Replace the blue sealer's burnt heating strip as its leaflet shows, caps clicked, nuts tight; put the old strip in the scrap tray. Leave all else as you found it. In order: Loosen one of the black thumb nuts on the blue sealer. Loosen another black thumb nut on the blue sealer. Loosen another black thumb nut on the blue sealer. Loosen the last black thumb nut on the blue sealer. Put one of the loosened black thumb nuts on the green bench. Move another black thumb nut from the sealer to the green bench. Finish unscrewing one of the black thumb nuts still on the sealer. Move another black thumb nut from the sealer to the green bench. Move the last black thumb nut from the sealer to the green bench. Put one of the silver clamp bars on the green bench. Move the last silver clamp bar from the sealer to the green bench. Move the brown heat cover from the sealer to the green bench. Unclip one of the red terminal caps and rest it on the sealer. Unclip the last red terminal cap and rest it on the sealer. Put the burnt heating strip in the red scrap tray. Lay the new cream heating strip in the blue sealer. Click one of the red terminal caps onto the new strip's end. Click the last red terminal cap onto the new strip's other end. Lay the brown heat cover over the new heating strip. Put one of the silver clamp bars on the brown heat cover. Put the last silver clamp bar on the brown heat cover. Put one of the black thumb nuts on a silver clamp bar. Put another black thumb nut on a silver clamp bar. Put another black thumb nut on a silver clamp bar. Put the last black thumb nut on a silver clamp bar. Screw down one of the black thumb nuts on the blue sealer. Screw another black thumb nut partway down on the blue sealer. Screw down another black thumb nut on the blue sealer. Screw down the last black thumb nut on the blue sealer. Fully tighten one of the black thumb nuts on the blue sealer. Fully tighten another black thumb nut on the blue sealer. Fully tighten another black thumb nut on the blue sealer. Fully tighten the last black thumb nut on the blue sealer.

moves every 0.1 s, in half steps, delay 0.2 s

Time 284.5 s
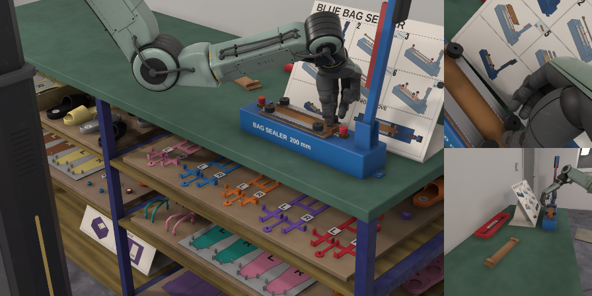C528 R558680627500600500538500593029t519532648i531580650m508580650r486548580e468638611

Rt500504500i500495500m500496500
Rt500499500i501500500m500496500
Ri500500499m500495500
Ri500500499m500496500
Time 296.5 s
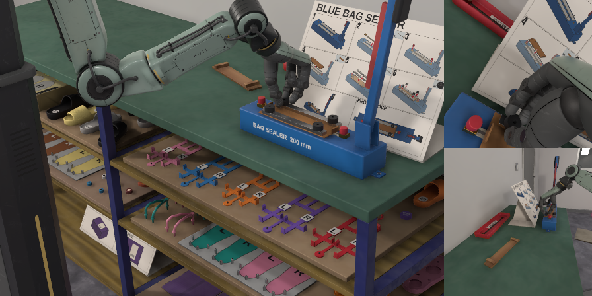C528 R533681653500600500581500558013t518538648i532570650m508570649r486549572e432651621

R500500503500564500500t507535486r500501498
R500500500500564500500
R500500500500556500500
R500500500500534500500t510535485m498482491r500502499
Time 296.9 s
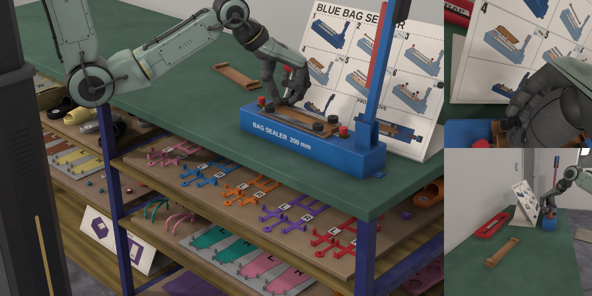C528 R533680654500600500598500519013t515538648i531569650m509571650r486550569e426652622

hold
Rt512536485
hold
hold
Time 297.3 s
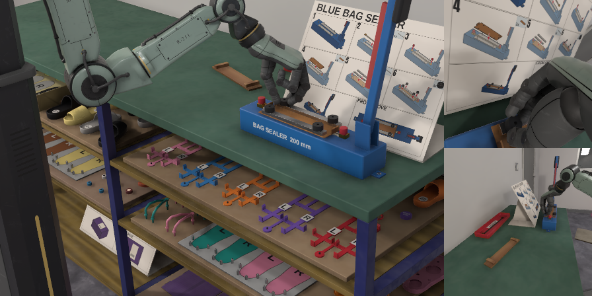C528 R533680654501600500600499492013t515538648i531569650m509572649r486552568e426652623

hold
R500500497t513536485
hold
hold
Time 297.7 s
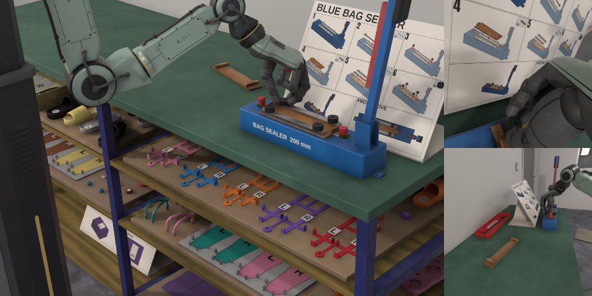C528 R533680654501600500600499492013t515538648i531569650m509572649r486552568e426652623

Rt509526491i497488495m498487494
R498498499t502508498i499496499m499496499
Rt499500500i500501500m500501500
Rt500499500
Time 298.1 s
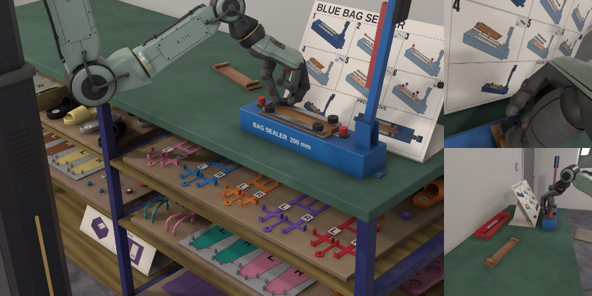C528 R533680654501600500600499492014t517538648i531570650m509571649r486552568e426652623

Rm501501500
Rt500499500i500500499
Rt500497499i500502499m500503499
R500500500500496500500t501494500i499508500m500507500r500498504
R500500500500472500500t503496500i499510500m499507500r500499506
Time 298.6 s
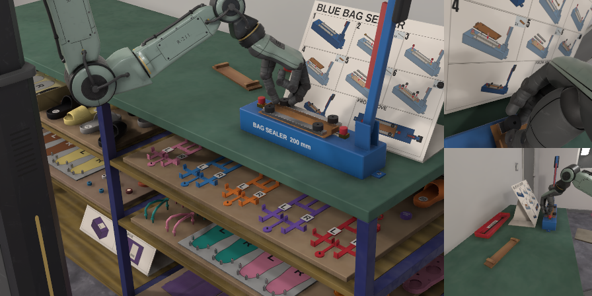C528 R533680654500600500600500492018t516535648i532572650m510574650r486552568e426652623

R500500500500448500500t503499500i499506500m499504500r500499506
R500500497500440500500t502501500i500501500m499501500r500499506
R501498498502438501500r500498505
R502498501502436501500r500498505
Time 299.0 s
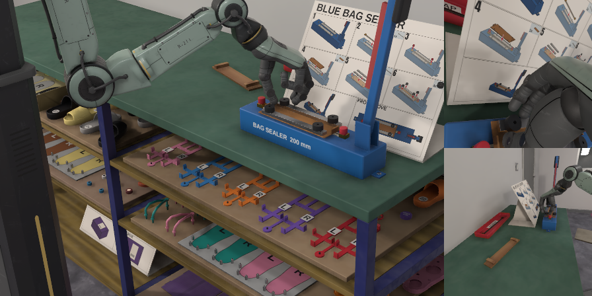C528 R533680653500600500598500518030t518531648i531581650m509581649r486551574e426652622

R500500500500434500500
R500500500500434500500
R500500500500430500500
R501500498500426500500
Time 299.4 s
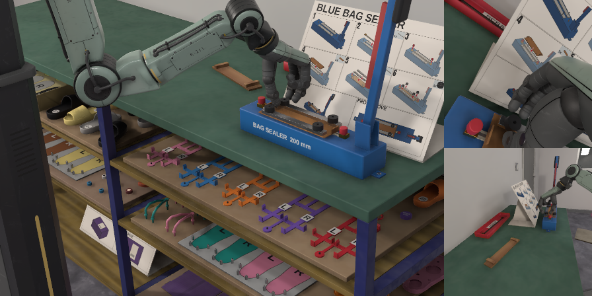C528 R533680653500600500577500563029t519532648i531580650m508581650r486548579e431651622

R501500498502420501500
R500500500500414503500
R500500500499422502500i500499500m500498500
R502500501499454502500t501504500i500496500m500495500
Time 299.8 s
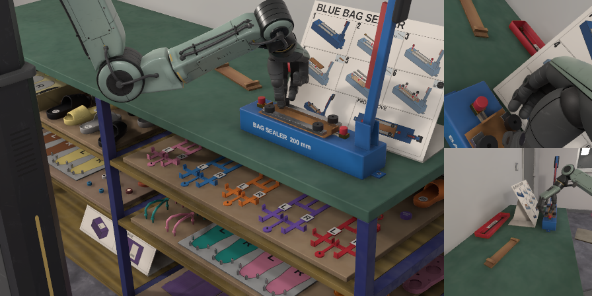C528 R533680653500600500529500596029t519532648i531580650m508581650r486548580e444648621

R500500500i500496500
Ri500496500m500495500
R498500499500500500500t500503500i500496500m500495500
Ri499500500m500495500
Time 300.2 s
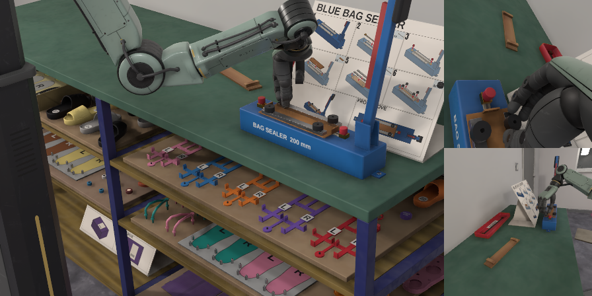C528 R533680653500600500500500600023t519535648i531577650m508577650r486548580e455645621

Rt500503501i500501500m500501500
Rt501506498i499495498m500496498
R500500500500510500500t502521493i499487496m499489495r500500497
R500502500500542500500t504533486i497480493m499482492r500500496
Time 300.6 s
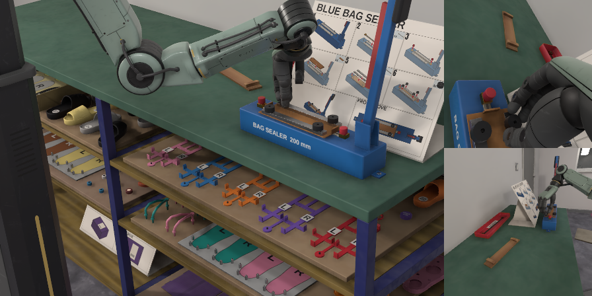C528 R533680653500600500499500600019t520536649i531576650m508574650r486548580e455645621

R500500500500574500500t504535485i497480493m499483492
R500500500500584500500i496479493m499483492r500500497
R499498502500580500500m498483492r500500497
R497498503498576499500t510533486r500500497
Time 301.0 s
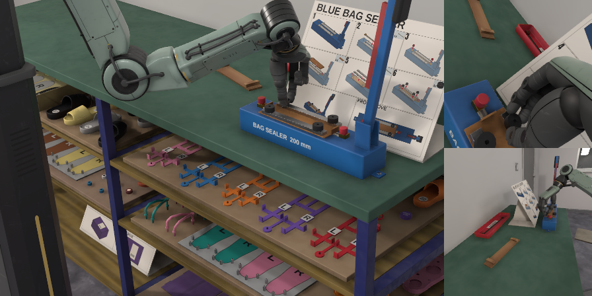C528 R533681653499600500538500593014t516540647i531574650m509571649r486548576e447648621

R499498502498572499500i497482493r500501497
R499498502500568497500t512534485r500501497
R499498502500566497500
R500500500498566499500t516534486i496485494m499481491r500501497
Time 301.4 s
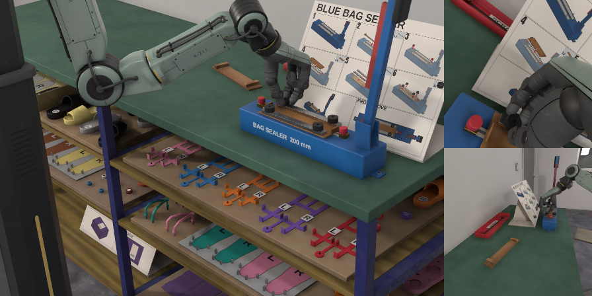C528 R533681653499600501578501563012t514540647i531572650m507571649r486549572e432651621

R501500498499566502500t518534486m499478489
R501502496499566502500
R501504496499558502500t521534486i497488495m497474486r500502499
R500504497499534502500
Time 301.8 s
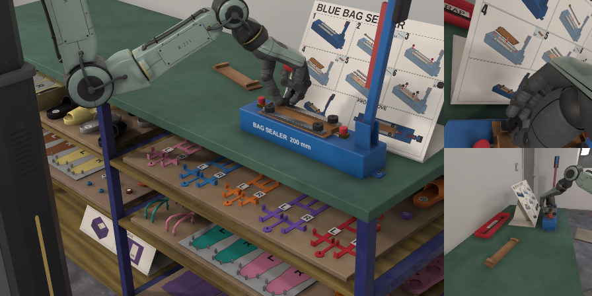C528 R533680654500600501599499513013t509541646i531569649m511576652r486550569e426652622

Rt524534485m492473485r500501499
R498504496t526534485m492472484
hold
Rt513518494i499494498m499487494
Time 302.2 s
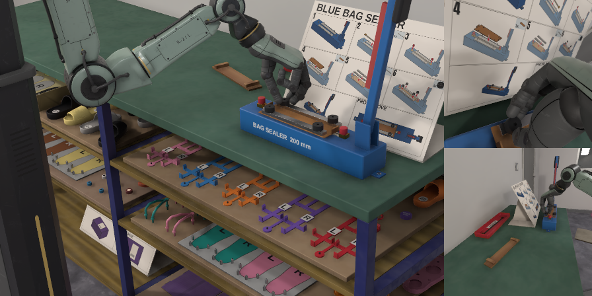C528 R533680654501600501600499493012t508542646i530568648m515577652r486552568e426652623

R500512503t494501500i500499500m506512508
Rt488494500i500501500m508523512
R500512503m507520508
Rt491494500i500503501m505517507
